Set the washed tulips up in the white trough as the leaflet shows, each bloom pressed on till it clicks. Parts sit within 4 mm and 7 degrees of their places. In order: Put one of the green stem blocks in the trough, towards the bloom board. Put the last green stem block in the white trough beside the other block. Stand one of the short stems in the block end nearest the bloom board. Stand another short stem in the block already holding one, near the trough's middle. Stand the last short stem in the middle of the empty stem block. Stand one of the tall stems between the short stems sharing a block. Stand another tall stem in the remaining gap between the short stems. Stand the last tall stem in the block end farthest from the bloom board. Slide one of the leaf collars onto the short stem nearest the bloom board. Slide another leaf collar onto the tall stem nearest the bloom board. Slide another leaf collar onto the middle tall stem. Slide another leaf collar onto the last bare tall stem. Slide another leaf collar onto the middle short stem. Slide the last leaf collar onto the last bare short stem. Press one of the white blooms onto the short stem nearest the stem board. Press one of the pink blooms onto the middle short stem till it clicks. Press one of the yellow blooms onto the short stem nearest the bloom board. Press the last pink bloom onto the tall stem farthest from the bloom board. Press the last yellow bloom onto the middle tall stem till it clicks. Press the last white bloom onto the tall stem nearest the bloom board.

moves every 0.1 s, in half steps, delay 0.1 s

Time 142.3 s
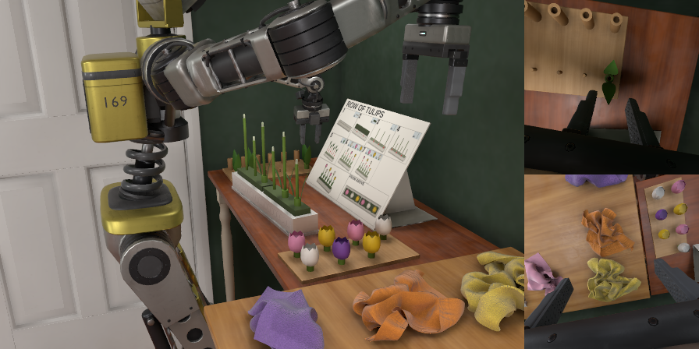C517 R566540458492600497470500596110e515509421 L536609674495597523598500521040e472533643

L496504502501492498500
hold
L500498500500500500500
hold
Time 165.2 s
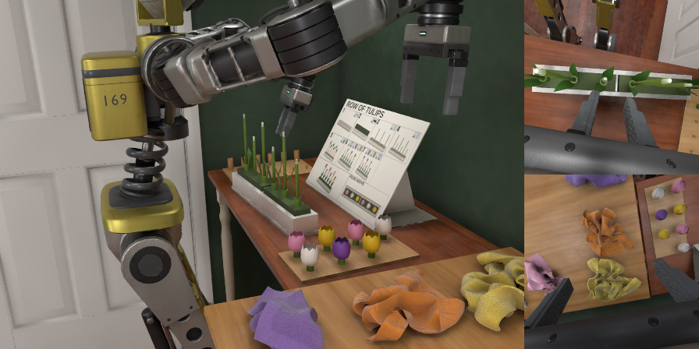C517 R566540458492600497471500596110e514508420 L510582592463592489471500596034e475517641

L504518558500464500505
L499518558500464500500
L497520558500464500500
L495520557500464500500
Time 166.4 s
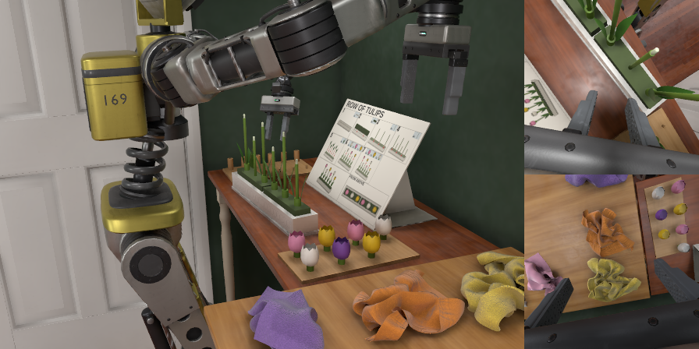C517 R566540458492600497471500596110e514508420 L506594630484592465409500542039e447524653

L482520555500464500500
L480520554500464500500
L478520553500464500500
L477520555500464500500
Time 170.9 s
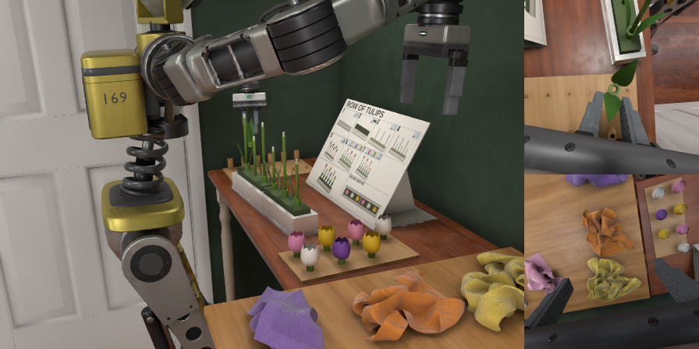C517 R566540458492600497470500596110e514508420 L487595666500592461400500501023e426526654

L519456479500536500500
L520458477500536500500
L521462473499536502500
L520464470499536502500
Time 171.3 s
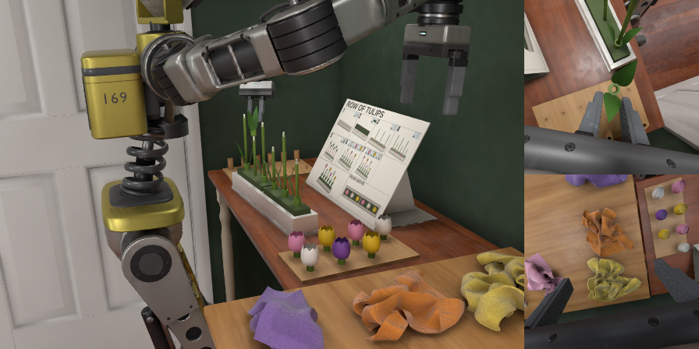C517 R566540458492600497470500596110e514508420 L491585662489592463404500529023e431524655

L519468465500536500500e527486496
L519472462500536500500e526484498
L518474459500536500500
L515478457500536500500
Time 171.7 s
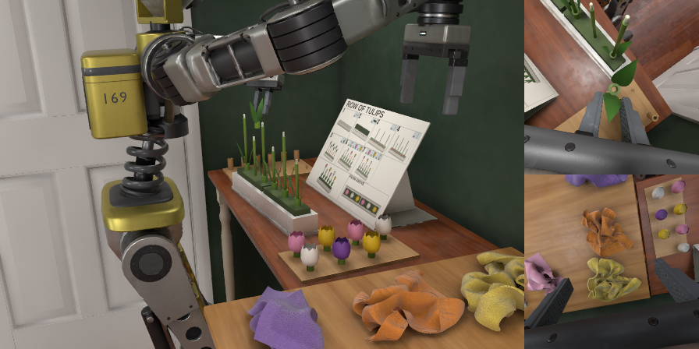C517 R566540459492600497470500596110e514507420 L496578654479592468416500554023e437522655

L514482454500536500500
L510486454499536502500
L507490451499536502500
L505492450498536499500
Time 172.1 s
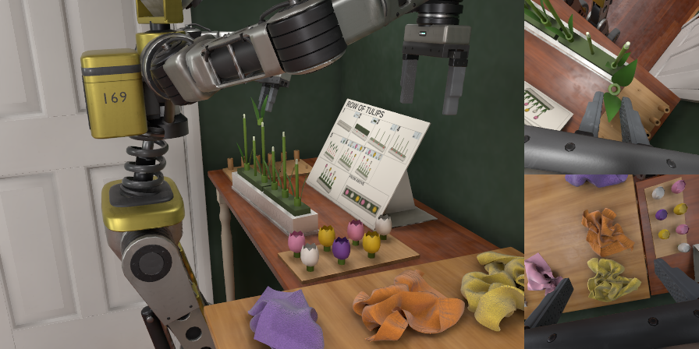C517 R566540458492600497470500596110e514507420 L499574644470592475434500575023e443520654

L501496450498536499500
L498498450500536500500
L493502449500536500500
L488504450500536500500
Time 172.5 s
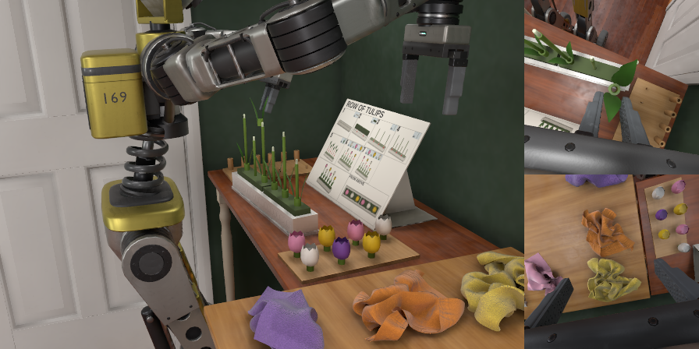C517 R566540458492600497470500596110e514507420 L499573633465592484458500591023e447520653

L483506454500534500500e512492496
L480508462499532502500
L482506473499524502500
L487506484500516500500
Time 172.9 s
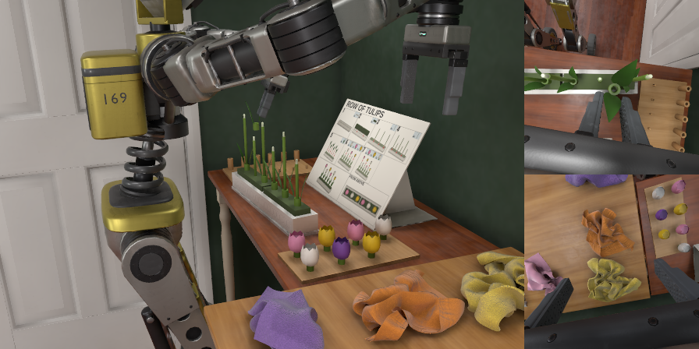C517 R566540458492600497471500596110e514508420 L496574623462592494483500599023e450519653

L493504493500508500500
hold
L500500500
hold
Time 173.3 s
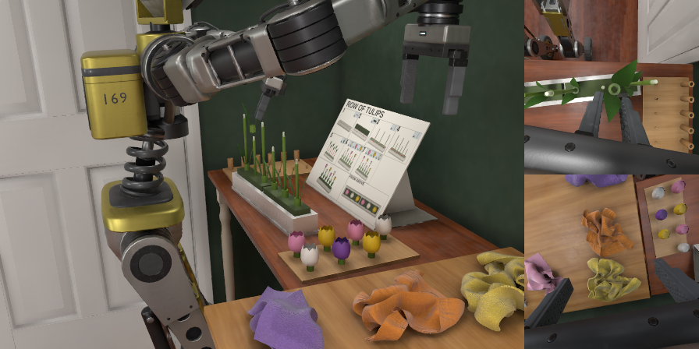C517 R566540458492600497470500596110e514508420 L494575621461592497491500600023e450519653

hold
L501502488
L503504478
L504508481
L502510487
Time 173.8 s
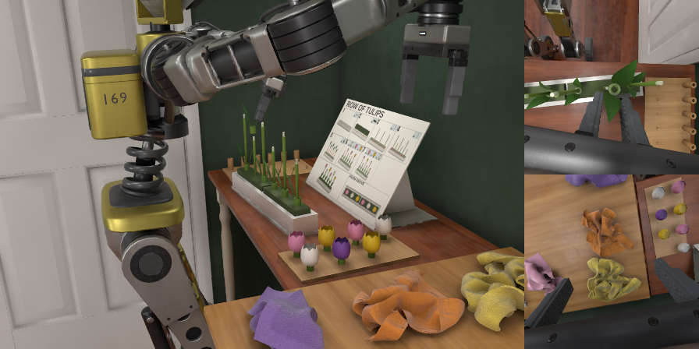C517 R566540459492600497470500596110e514508420 L494575618461592497491499600023e451519652

hold
hold
hold
L500504500
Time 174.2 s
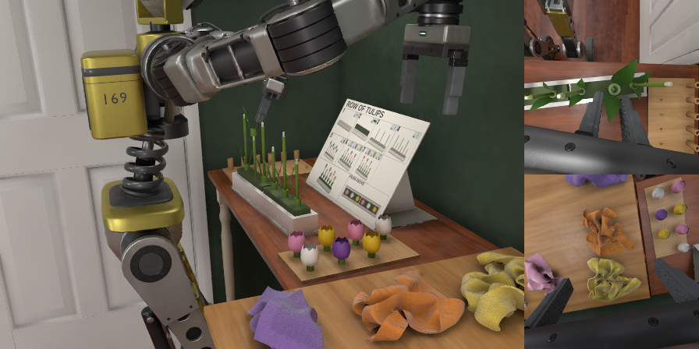C517 R566540458492600497470500596110e514508420 L494577617461592497491500600023e452520652

L500508500
L500510500
L500510500
L500510500
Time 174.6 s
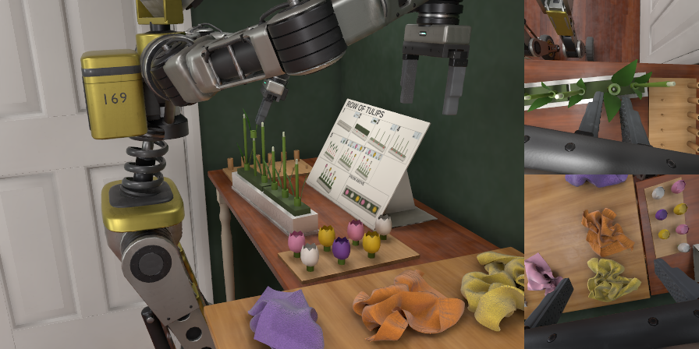C517 R566540458492600497470500596110e514508420 L494578617461592497491500600023e452520652

L500512500
L500512500
L500510500
L500508500
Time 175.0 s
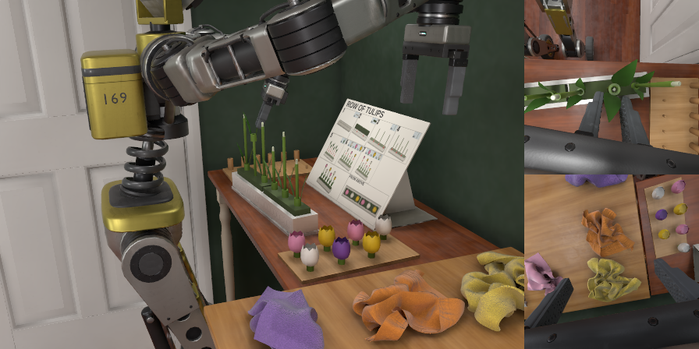C517 R566540458492600497470500596110e514508420 L494581617461592497491500600023e452521652

hold
hold
hold
L500518500
L500540500
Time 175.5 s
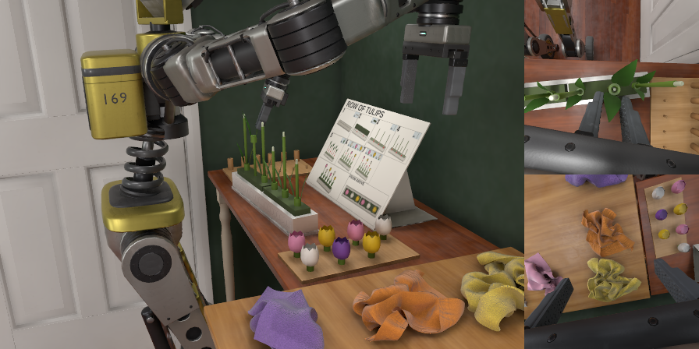C517 R566540458492600497470500596110e514508420 L494582617461592497491500600023e452521652

L500558500
L500570500
L500576500
L500572500e513522495
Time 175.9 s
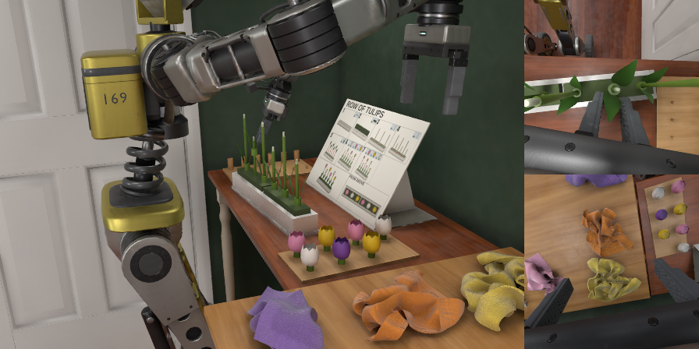C517 R566540458492600497470500596110e514508420 L494594617461592497491500600023e454526652

L500558500e513514495
L501542498
L501522498
L500506500500500500511
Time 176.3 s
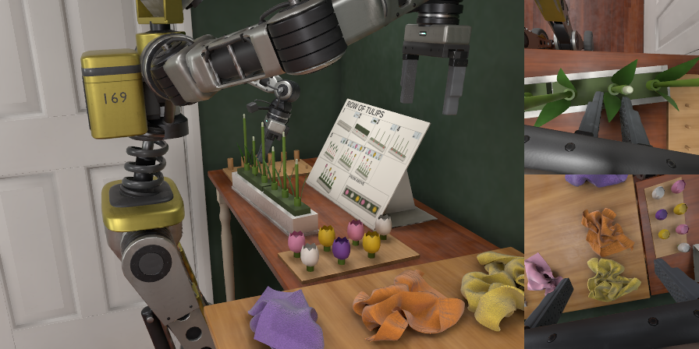C517 R566540458492600497470500596110e514508420 L494607617461592497491500600023e457530650

hold
hold
hold
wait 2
L500480500
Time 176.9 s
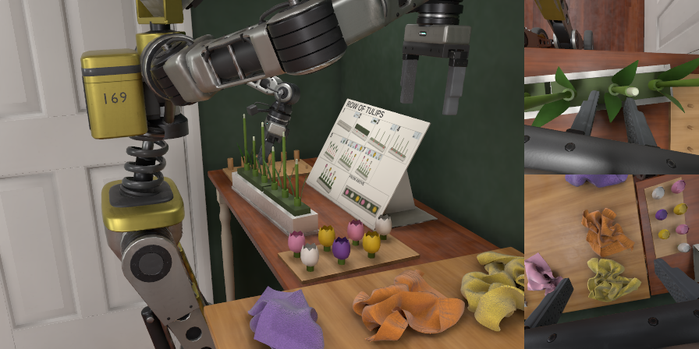C517 R566540458492600497470500596110e514508420 L494608617461592497491500600034e457530650

L500458500
L500436500
L500420500
L499412502500498500500
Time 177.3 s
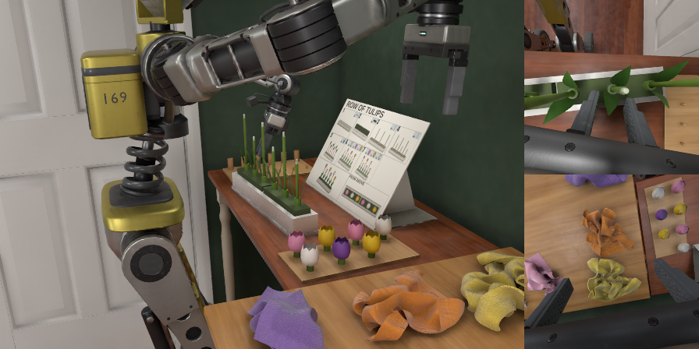C517 R566540458492600497471500596110e514508420 L494599616461592497491500600034e455527651

L499410497500496500500
L502406482501488498500e496464499
L507408461502480497500
L512422436504476498500
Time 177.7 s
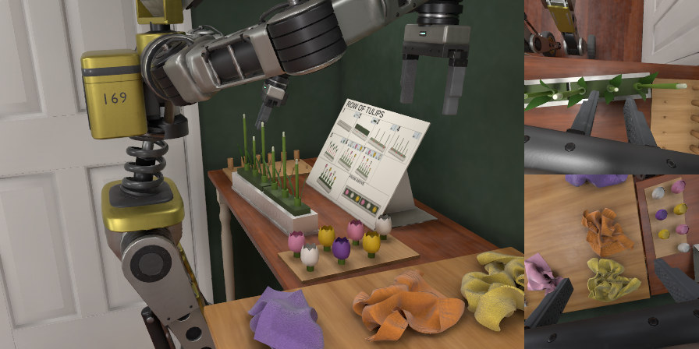C517 R566540459492600497471500596110e514508420 L494579615463593495486500599034e452520652

L516440416503474499500
L519460404501474498500
L521474398502476497522
L522484394502476497500e564474466
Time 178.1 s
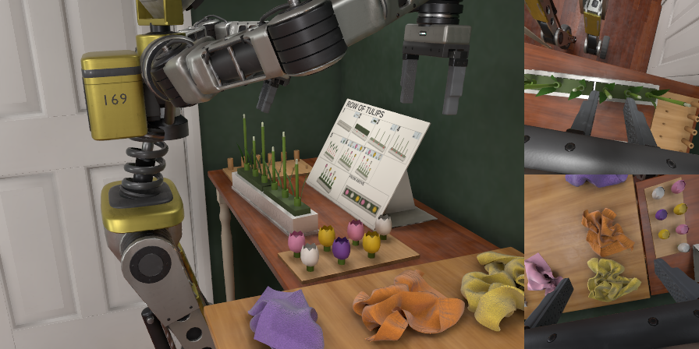C517 R566540458492600497470500596110e514508420 L498565598466594491468498595034e461514649

L521490391502474497500
L520498393502474497500
L523504392501474496500
L525510393501474496500e565486440
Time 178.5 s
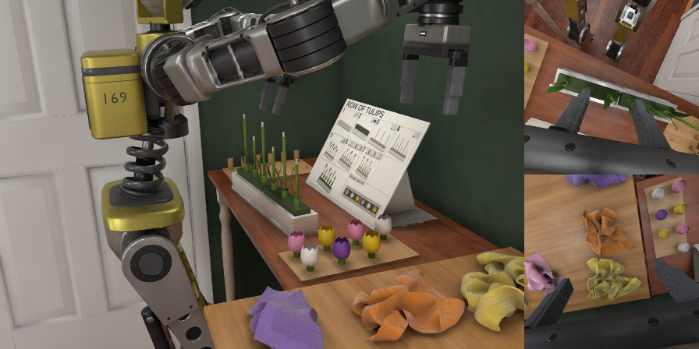C517 R566540458492600497470500596110e514508420 L502562574470595488450496587056e476510639

L523514395502474497500e563484432
L522518394503474495500
L523524395502474494500
L522530397501474496500
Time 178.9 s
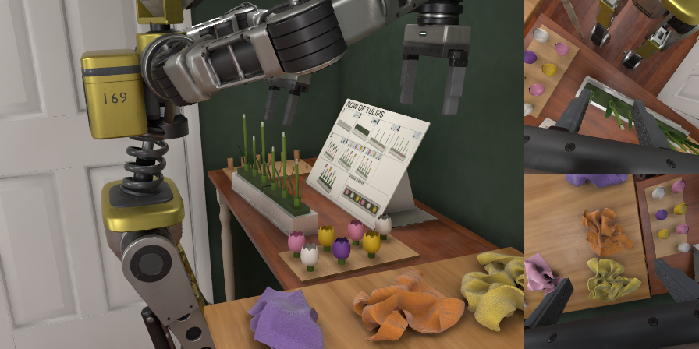C517 R566540458492600497470500596110e514508420 L507565551476596485434495575056e490507624

L524534398501476496500
L523540399502476494500
L523546402502474494500e535508410
L523554407501474496500e529512408
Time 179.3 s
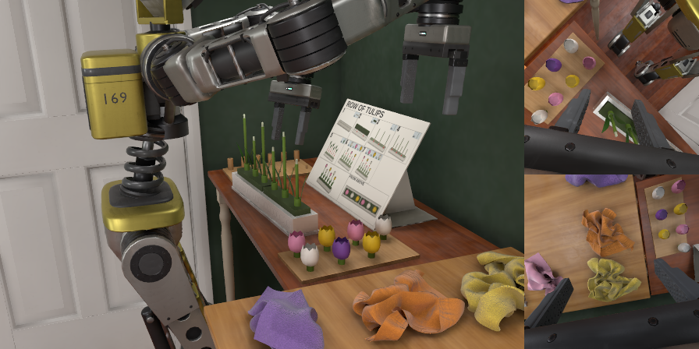C517 R566540458492600497470500596110e514508420 L512572528481597483421496562056e501508606

L521560413502474497500e523522414
L520568417502474494500
L520578424502476494500
L518586435502476494500
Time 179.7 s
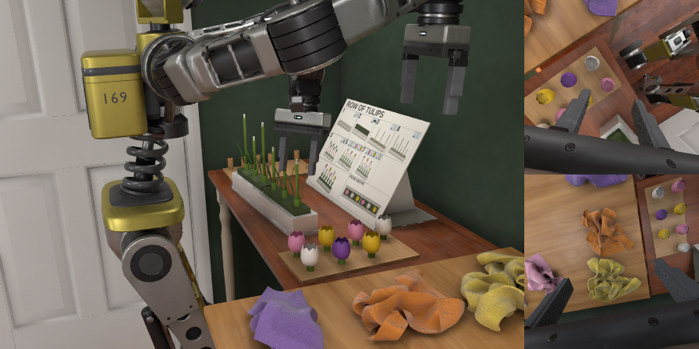C517 R566540458492600497470500596110e514508420 L516585508487597482411497545056e506513586

L514592447502474494500
Re500502500 L513596463502476494500e498562450
L511594476503478495500e494580469
L508576488502482497500e493574485
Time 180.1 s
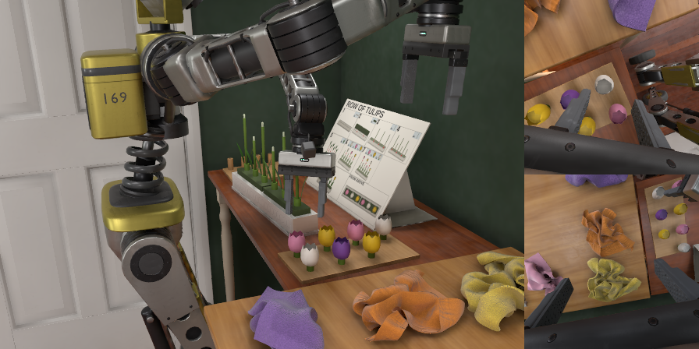C517 R566540458492600497470500596110e514508420 L518604496494598482404499528056e507524571

L505552496499488497500e493554500
L503526499499494497500e496530502
hold
hold
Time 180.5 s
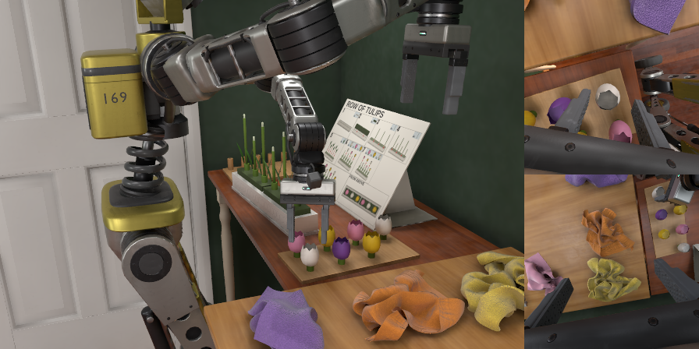C517 R566540459492600497470500596110e514508420 L519616494497598482402500518056e505536570

L500500500
hold
hold
L503512502e497518501
L506526502e493536500
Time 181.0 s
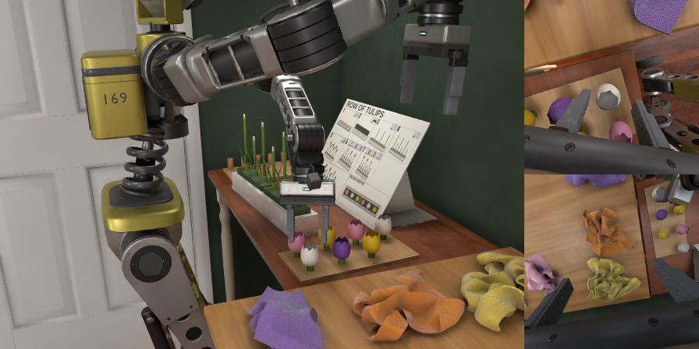C517 R566540458492600497470500596110e514508420 L519617494497598483402500518056e505537570

L506540502e491540496
L502548501e488544492
L500542500e488542492
L500530500e491530496
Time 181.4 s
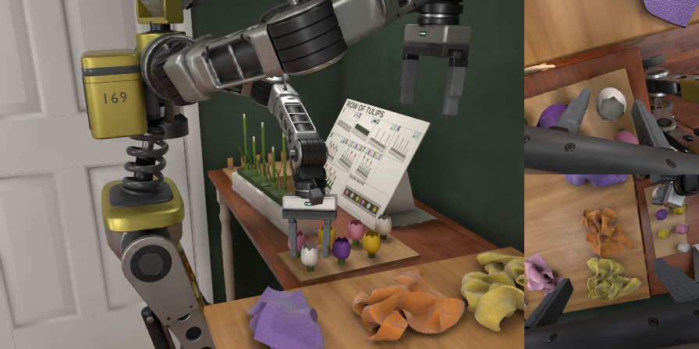C517 R566540458492600497470500596110e514508420 L520626495497598483402500518056e503545569

L500516500e495514497
Le498504499
hold
hold
L502500501500500500460
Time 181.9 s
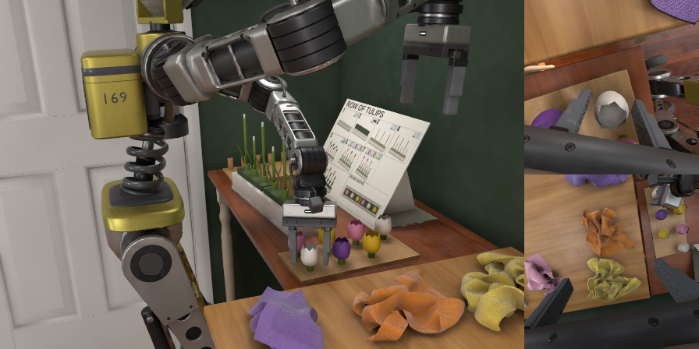C517 R566540458492600497470500596110e514508420 L520629495497598483402500518056e502549569

L502500501500500500460
L500500500500500500461
hold
hold
hold
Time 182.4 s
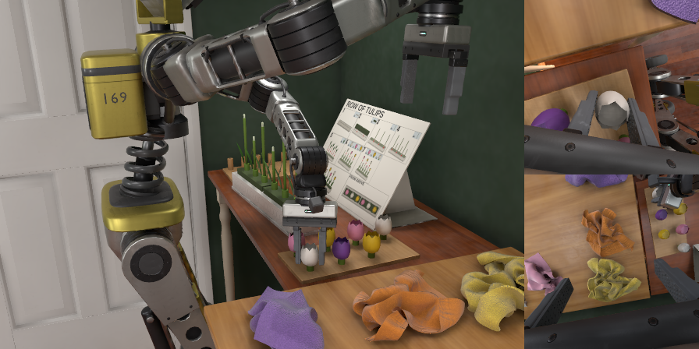C517 R566540458492600497470500596110e514508420 L520629495497598483402500518038e502549569

L500480500
L500454500
L501428503
L498408506
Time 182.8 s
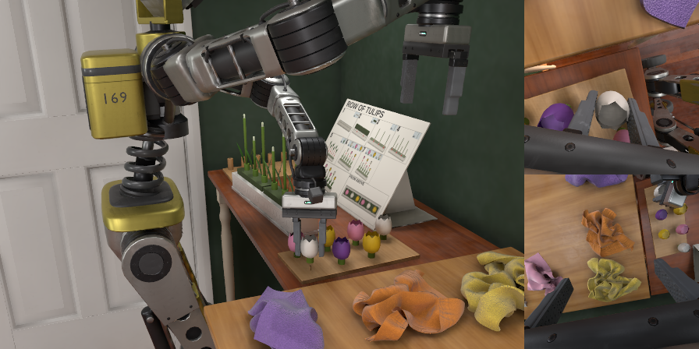C517 R566540458492600497470500596110e514508420 L520622495497598482402501518038e503546570

L497398512
L494396520502498501500
L491398530
L491402542
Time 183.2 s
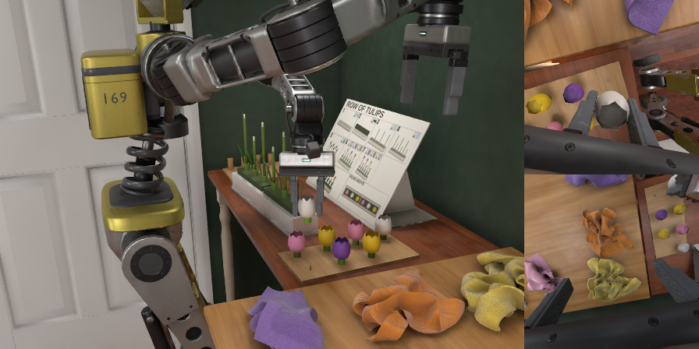C517 R566540458492600497470500596110e514508420 L519599498498598483401501517038e506534576

L487408554
L485416565
L483426575500498500500
L479436585
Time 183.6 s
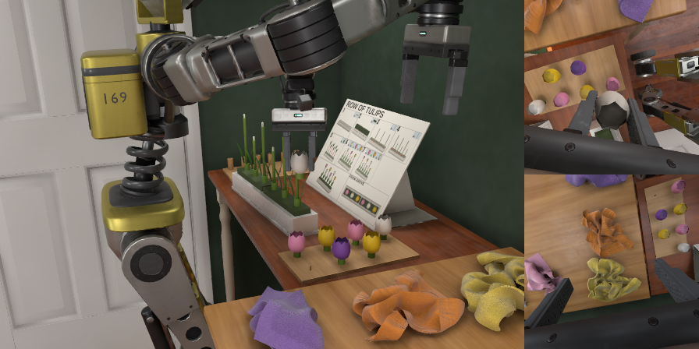C517 R566540458492600497470500596110e514508420 L516579511498598483401501517038e507522590

L477446591
L477452593501500503500
L477460598501498503500
L476468602
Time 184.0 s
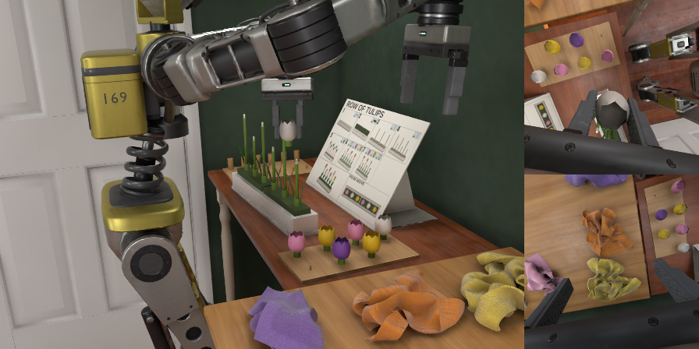C517 R566540458492600497470500596110e514508420 L511567531498598482401501516038e501516609

L475476604
L474480606
L474486606
L475492607502498501500
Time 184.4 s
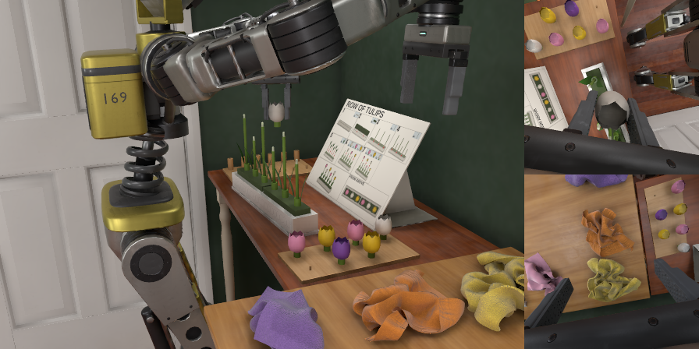C517 R566540458492600497470500596110e514508420 L506561554498598482401501515038e488515630

L475498607
L474500606
L473506607
L475512607499498502500e386514546
